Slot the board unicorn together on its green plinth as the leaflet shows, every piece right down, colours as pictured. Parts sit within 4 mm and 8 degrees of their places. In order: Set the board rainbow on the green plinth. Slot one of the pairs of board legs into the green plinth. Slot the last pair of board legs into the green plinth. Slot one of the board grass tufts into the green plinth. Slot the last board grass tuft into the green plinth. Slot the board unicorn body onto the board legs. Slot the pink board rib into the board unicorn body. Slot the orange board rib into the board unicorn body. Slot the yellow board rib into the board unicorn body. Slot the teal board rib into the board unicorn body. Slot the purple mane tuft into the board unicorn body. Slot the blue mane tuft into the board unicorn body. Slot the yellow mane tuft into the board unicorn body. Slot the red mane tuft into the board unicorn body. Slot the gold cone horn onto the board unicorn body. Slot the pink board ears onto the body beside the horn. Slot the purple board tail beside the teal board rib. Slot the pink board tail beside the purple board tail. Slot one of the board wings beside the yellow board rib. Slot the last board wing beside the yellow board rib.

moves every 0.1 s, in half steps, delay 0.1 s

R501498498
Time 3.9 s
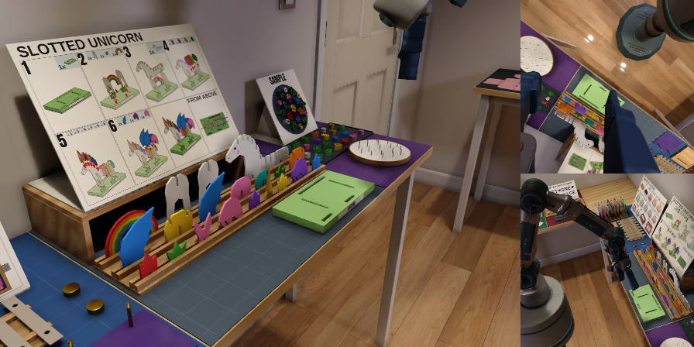C525 R569548461500600500473500404090e614421404

B504500494
B513501479
B524501462
B531501450
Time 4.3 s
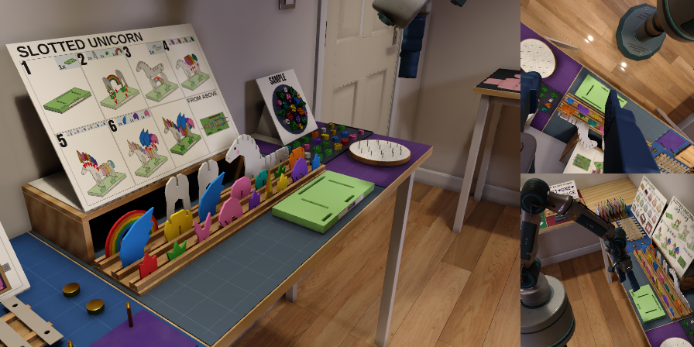C525 R570548466500600500468500405090e610422407

B533501448
B528501455
B518500472
hold
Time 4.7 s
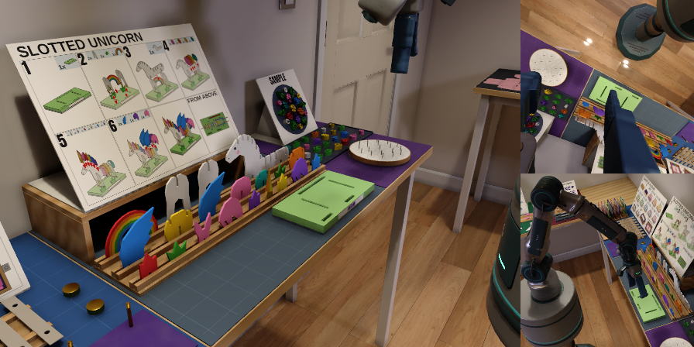C525 R570548478501600499456499410090e604421414

hold
hold
hold
hold
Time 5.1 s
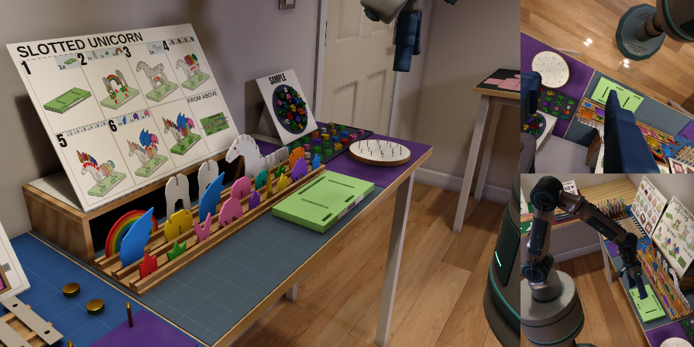C525 R571548478500600499456500410090e604421414

hold
hold
hold
R501506497e499510503
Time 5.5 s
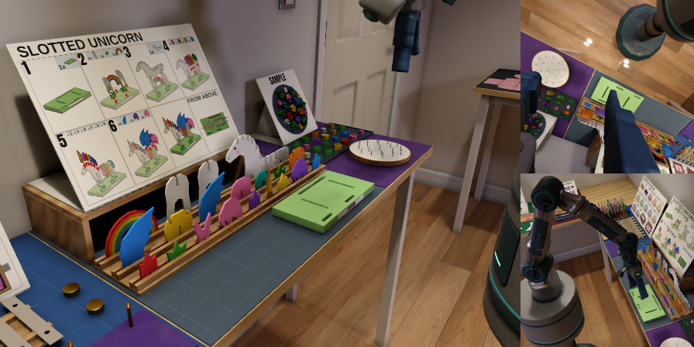C525 R571548478500600499456500410090e604422414

R501522497e499526503
R501538497e497540504
R501548497e496546506
R501550497e495546507
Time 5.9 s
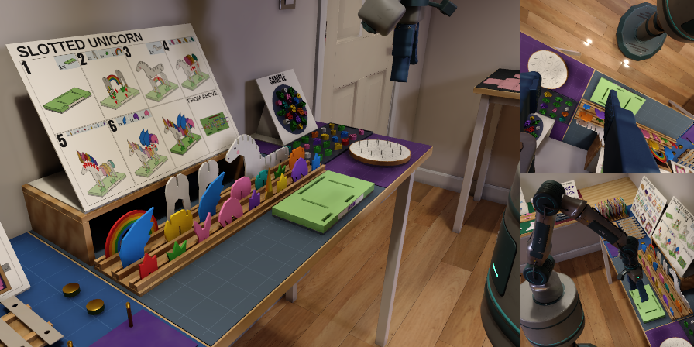C525 R571556478500600499456500410090e604429415

R501544497e497544504
R501534497e499542498
R501522497e503538492
hold
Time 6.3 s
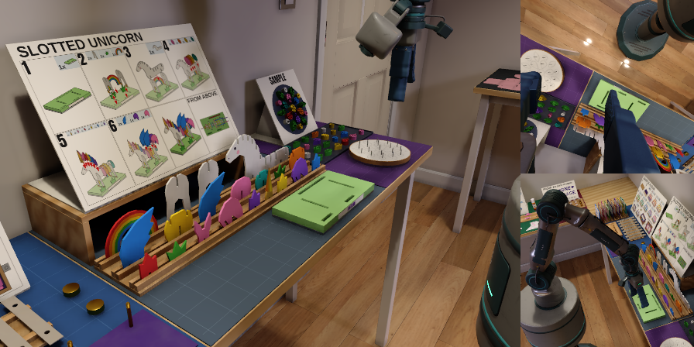C525 R571564478500600499456500410090e604437415

hold
hold
hold
hold
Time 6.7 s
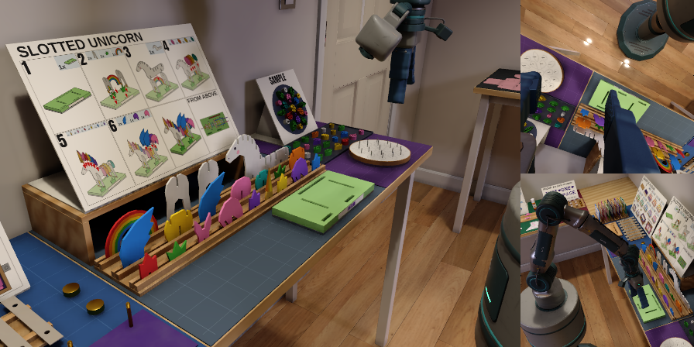C525 R571564478500600499456500410090e604438414

E504502
E524510
E555522
E587534
E605541
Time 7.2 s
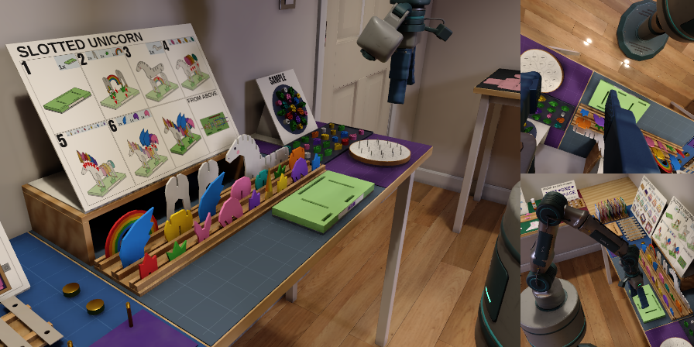C525 R571564478500600499456500410090e604438415

E603541
E579531
hold
hold
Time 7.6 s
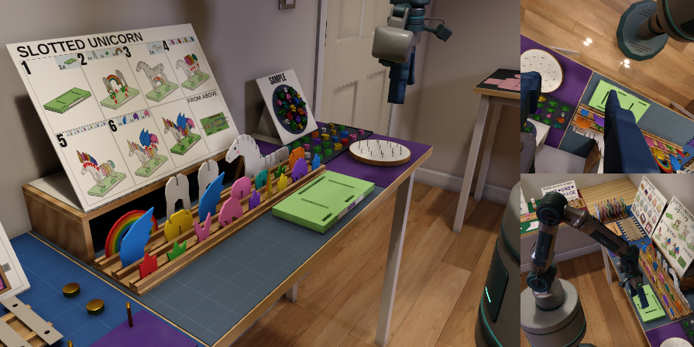C525 R571564478500600499456500410090e604438415

hold
hold
hold
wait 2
R500494496502478499460
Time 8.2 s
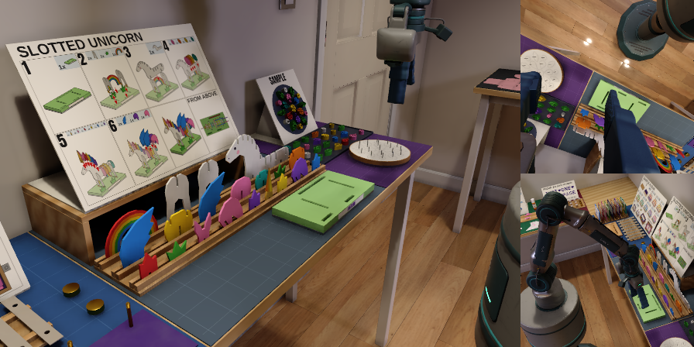C525 R571564478500600499456500410090e604438415

R497492495504458498460
R485494491504460498460
R467500483502472499460
R437510470502478501460
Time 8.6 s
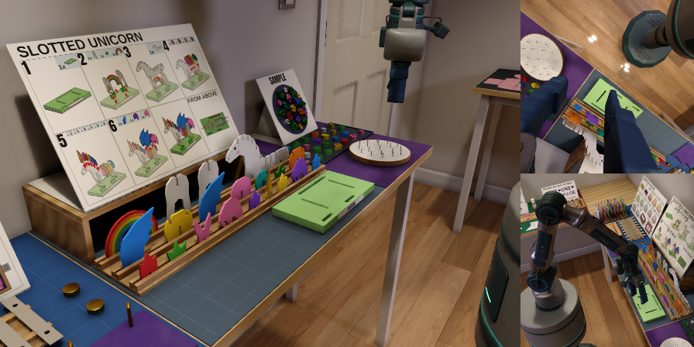C525 R568563477501600501479502402044e603438413

R410518459502478502474
R395524450502478500500
R389526449500478500500
R388526446500478502500
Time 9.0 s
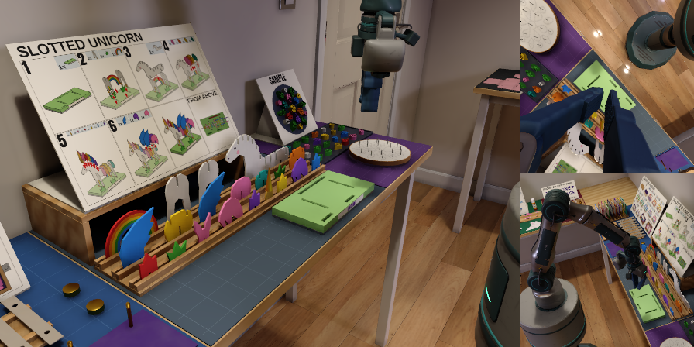C525 R549568469501600503495503400008e592441413

R386524448502478504500
R386524447502478504500
R386526447500478502500
R386526448500478502500
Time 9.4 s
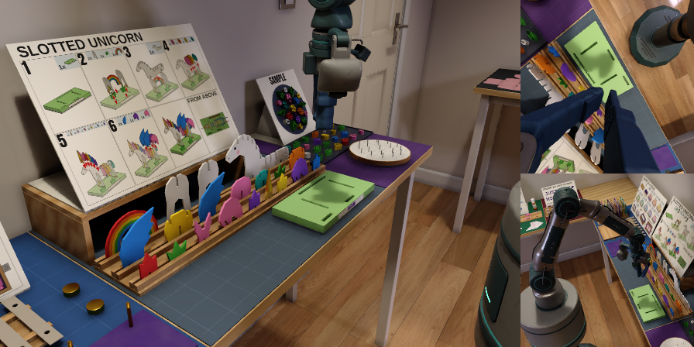C525 R525574458500600504512504401008e578446412

R386526447502476502500
R385526448502476502500
R385526448501478504500
R385526449501478504500
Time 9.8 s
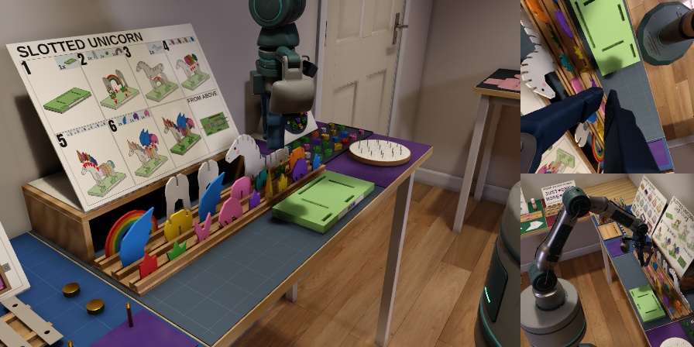C525 R501580447500600505528505404008e563455410

R386526448501478504500
R387526449501476503500
R387526450501476503500
R386526450501478503500
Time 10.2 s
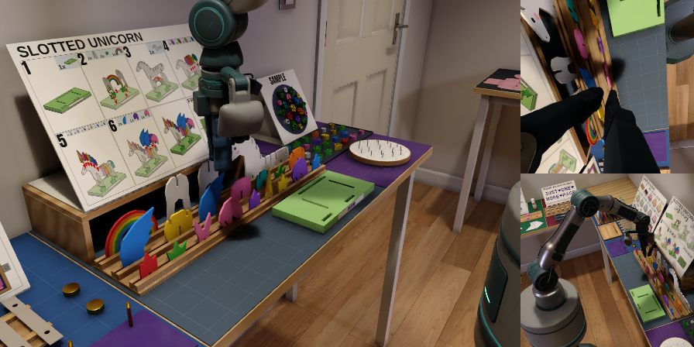C525 R476586436498600506544506411008e548467406

R387524449500478504500
R390524452500478504500
R400522457501478503500
R425520468501478503500
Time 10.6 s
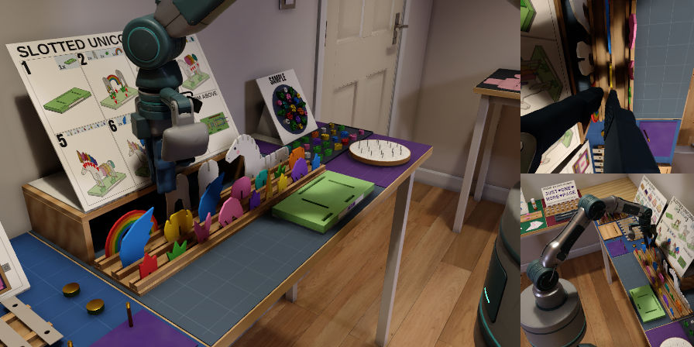C525 R453592426497600506558507419008e535484401

R453514480502474504500
R478508492501464506500
R494504497502460504500
R501502501501472504500
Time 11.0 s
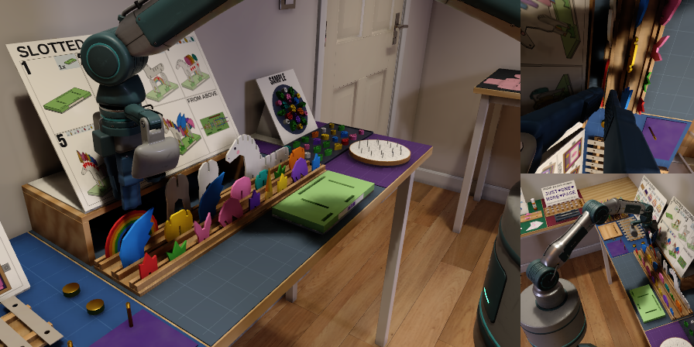C525 R443595422494600506575508434008e532489400

hold
hold
hold
hold
hold
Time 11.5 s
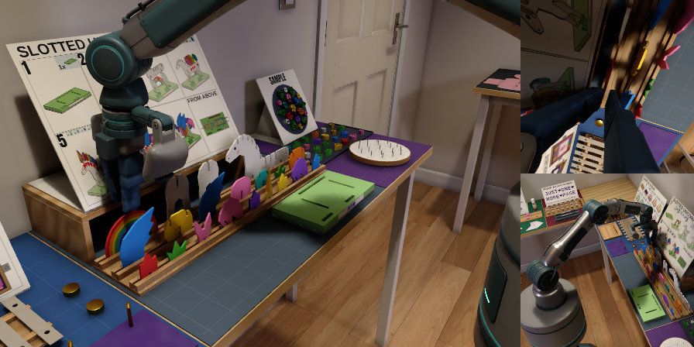C525 R443596422492600506580510441008e532489400

R504494502
R507494502
hold
R504496502
hold
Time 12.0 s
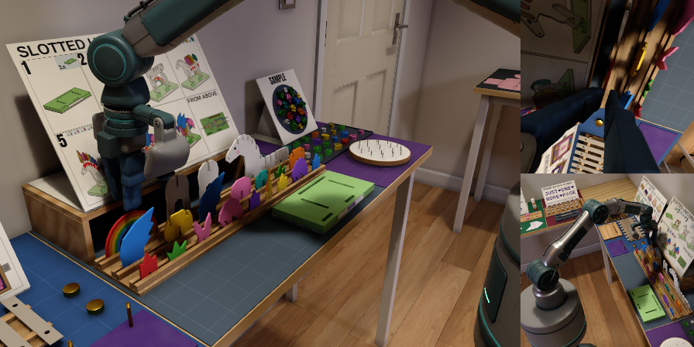C525 R444595422492600506580510441008e532488400

hold
R501512502
R499528506
R499536506
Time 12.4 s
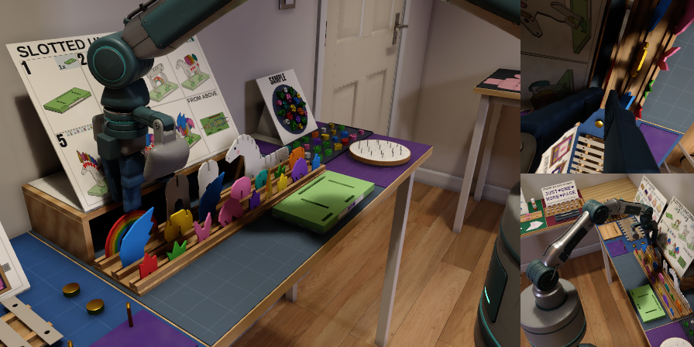C525 R443598422492600506580510441008e531490401

R502534503499500498500
R506526498496500495500
R509518496494500492500
R508506497495500494500
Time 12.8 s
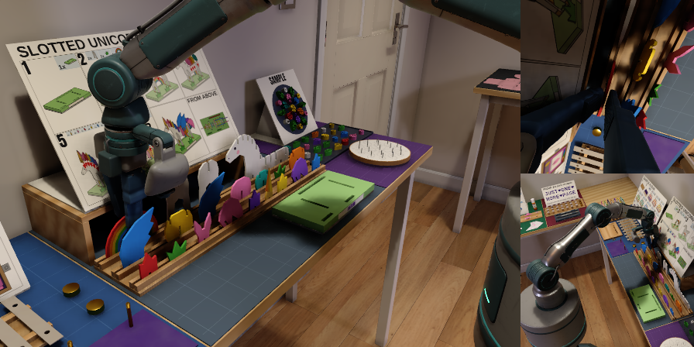C525 R444605422496600503580505441008e529496402

R504500499498500497492
hold
hold
hold
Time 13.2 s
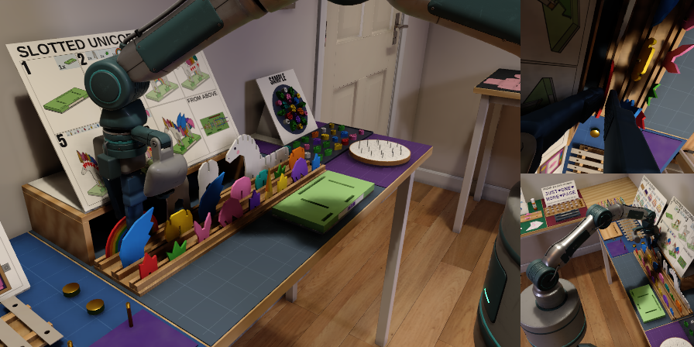C525 R444605422497600502581504441004e529497402

hold
hold
R506494501
R506488501
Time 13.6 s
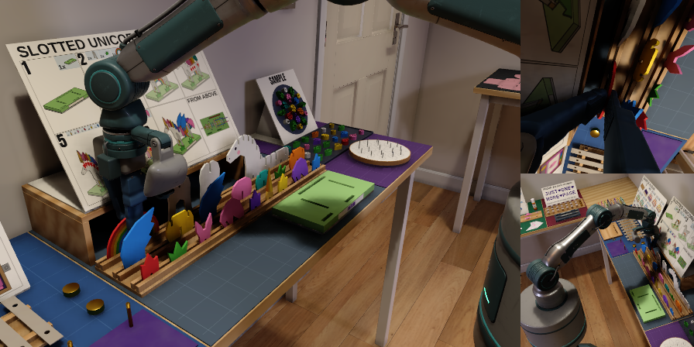C525 R444605422497600502581504441003e529497402

R504480502
R503470500
R503466500
R504456499
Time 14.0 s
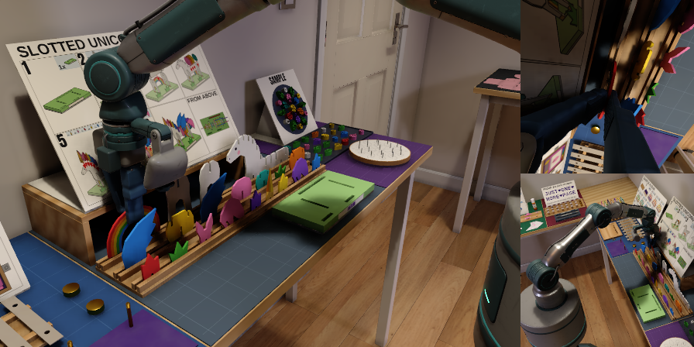C525 R444600422497600502580504441003e530494402

R506444501
R513424508
R526410518499500498500
R553420535
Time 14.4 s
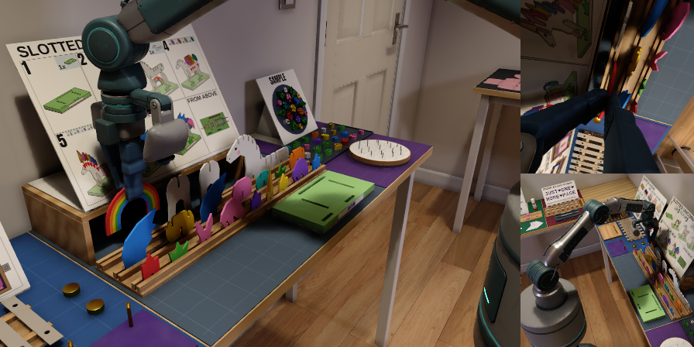C525 R446586424497600502580503441003e534485402

R577442550
R593468565499500498500
R601486569498500497500
R604496570
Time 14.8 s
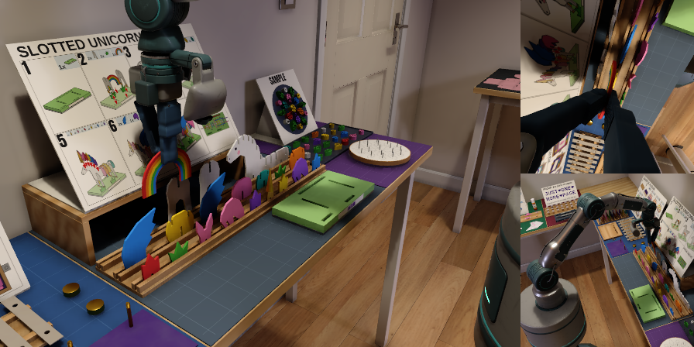C525 R464578436498600501581502441003e546470407

R604496570
R604496570500500497500
R604498570
R604498570
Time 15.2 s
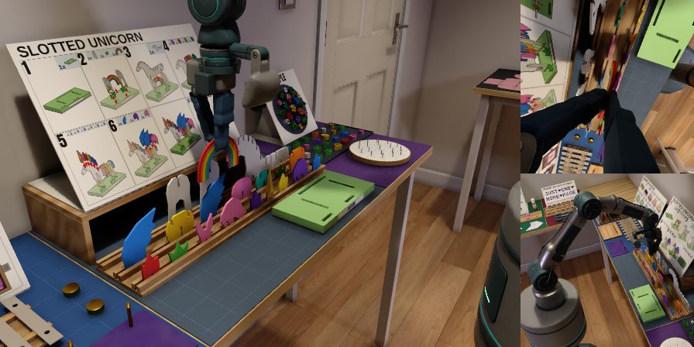C525 R486578451498600500581501441003e558461414

R604498570500502497500
R603496568
R602498569500500497500
R603498570
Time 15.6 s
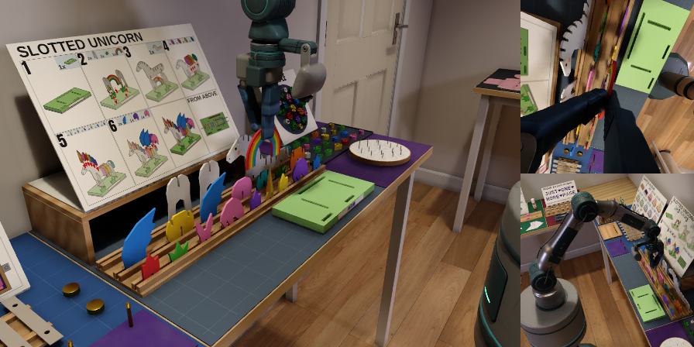C525 R508578466499600500580501440003e569455421

R602504569500500497500
R593524561500500497500
R578546551499500496500
R554570535
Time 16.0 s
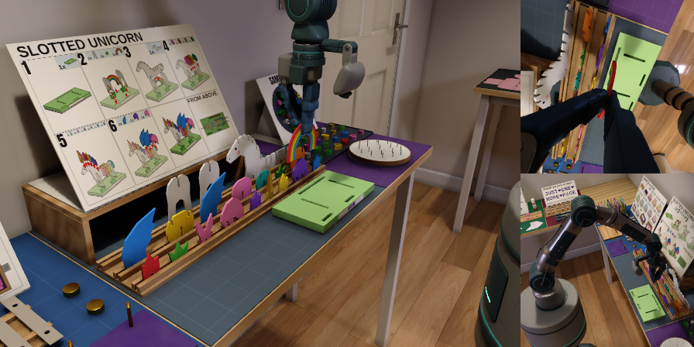C525 R527583480500600499580499441003e576456429

R530582517
R512572506
R504550499
R500524497
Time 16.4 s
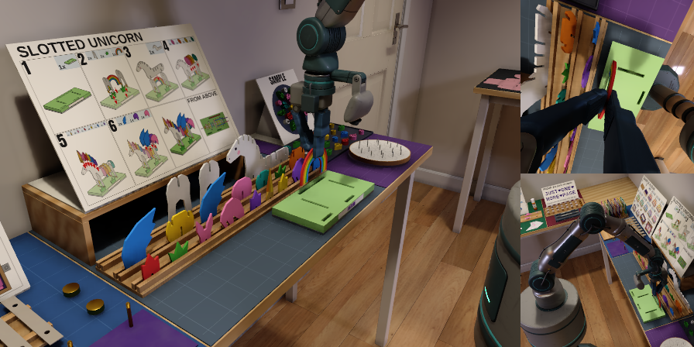C525 R531598483502600499580498441003e573463436

R500506497500500500500
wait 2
R500496497
hold
R499496496
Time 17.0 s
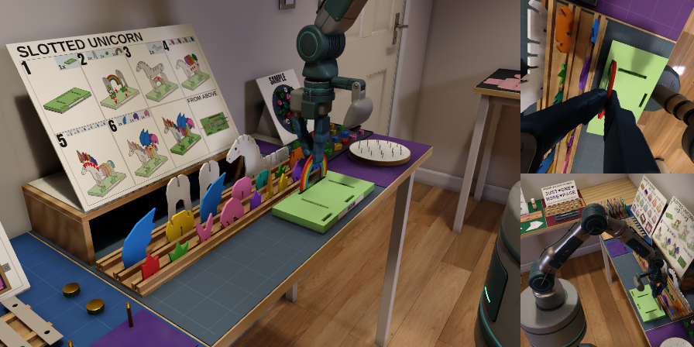C525 R531599483502600498580498441003e572463436

R498496494
hold
hold
hold
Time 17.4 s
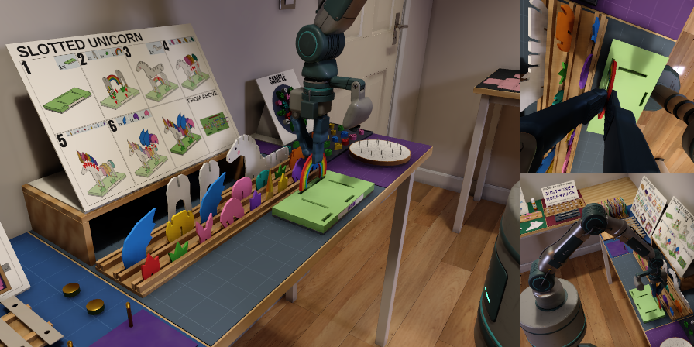C525 R531599482502600498580498441003e572463436

R499500498
R498504501500502500500
R500504500
R502502499
R500504497
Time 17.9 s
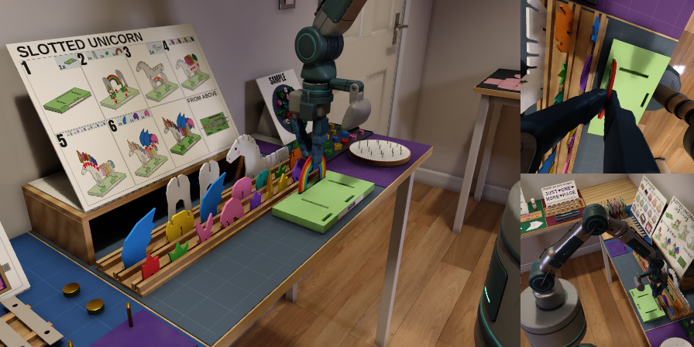C525 R530600483502600498580498440003e572464437

R500508497
R500506497
hold
hold
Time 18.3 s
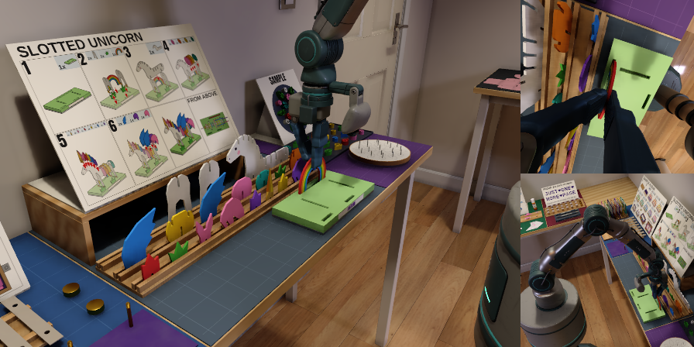C525 R530602483502600499580498440003e571465437

hold
R500502497
R500506497
hold
R500500497500500500507
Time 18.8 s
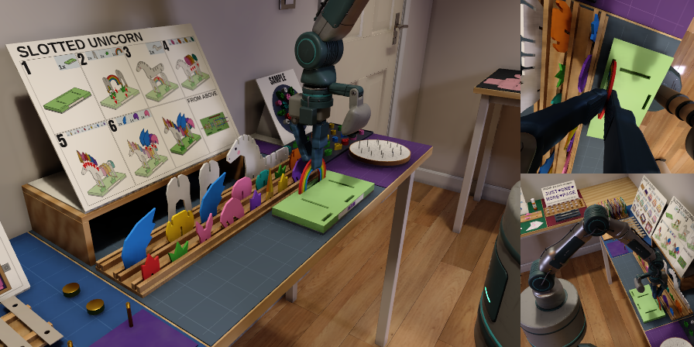C525 R530603483502600498580498440003e571466438

R502498496
R502498496500500500510
R502498496500500500503
R500498497500500500495
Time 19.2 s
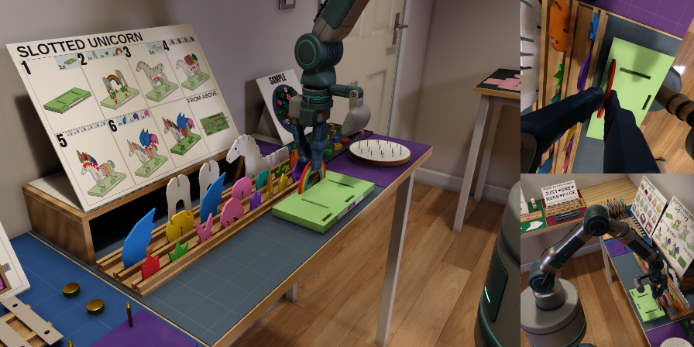C525 R530603482502600498580497440016e571466438

R503498498
R503494498
R502484496
R502470496
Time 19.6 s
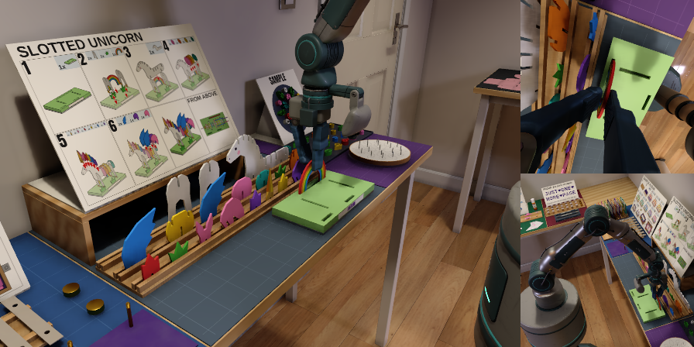C525 R531603482502600498580497440010e571465437

R502458496
R499454498
R485462494501500502500
R465474487
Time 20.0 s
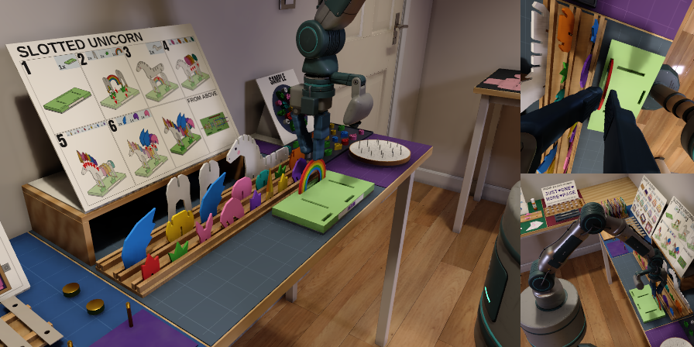C525 R530595482502600499580498440010e573461434

R433482475501500502500
R405484467501500502500
R384484460
R377484458501498502500
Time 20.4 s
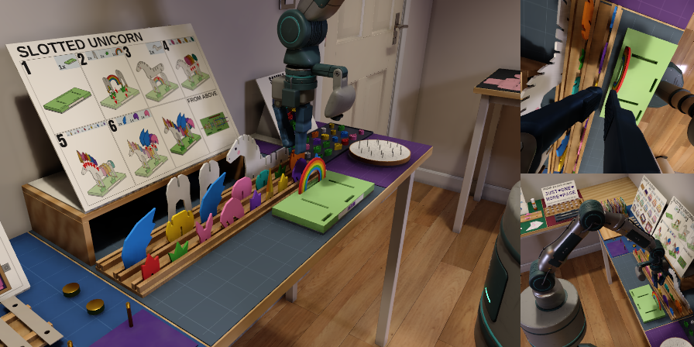C525 R514591477501600500580499440010e565464429

R377484458502498503500
R380484457
R384484459501500504500
R395486463501500504500
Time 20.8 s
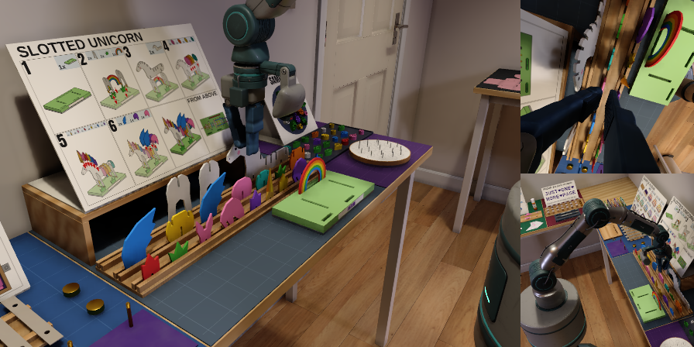C525 R488589468500600501580500441010e553472424

R424496475501500504500
R456504485501500504500
R482504493501500504500
hold
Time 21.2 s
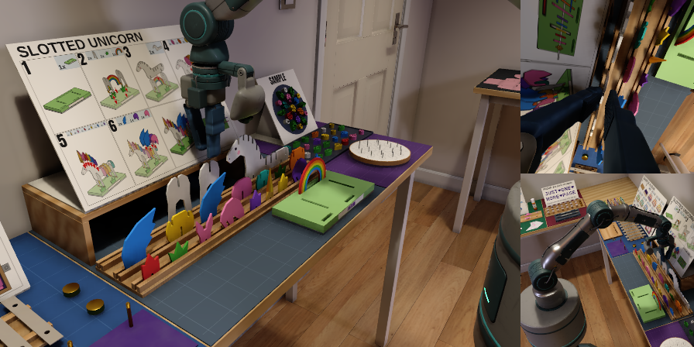C525 R474588463499600502580502440010e548477422

hold
hold
hold
hold
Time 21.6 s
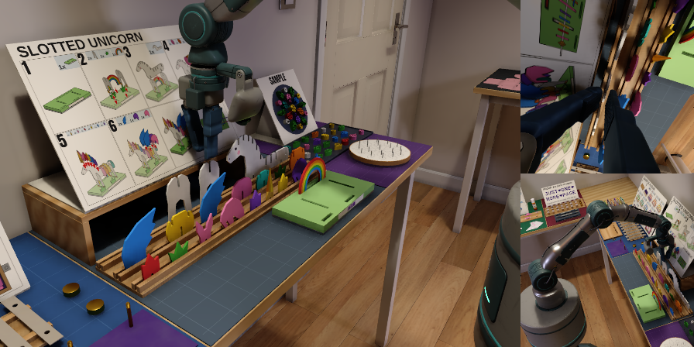C525 R473589463498600502580503441010e548477422

R503498500
R504498502
hold
hold
hold
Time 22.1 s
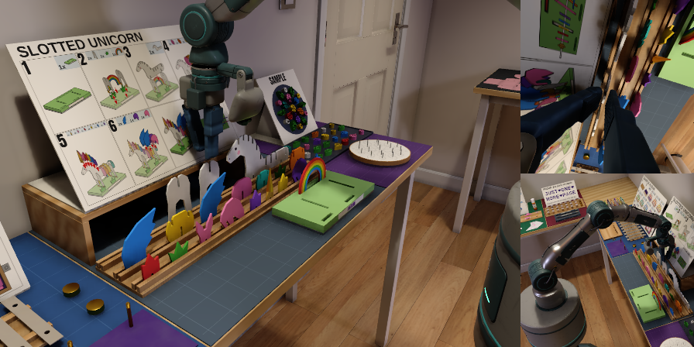C525 R474589464498600502580503441010e548477422

R502512496
R504526495500498500500
R503534498
R502532499
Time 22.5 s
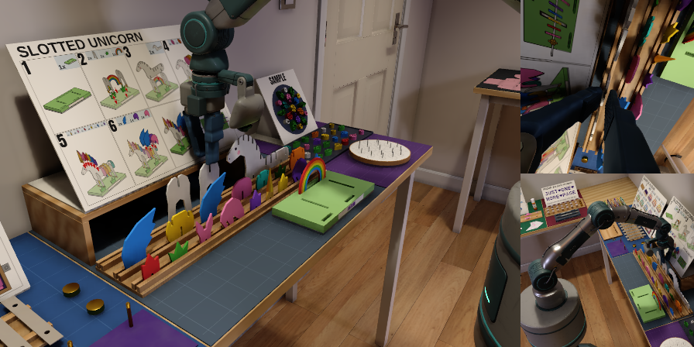C525 R474594463498600501581503441010e547479423

R503526498
R506518495
R503506498
R502500499501500502490
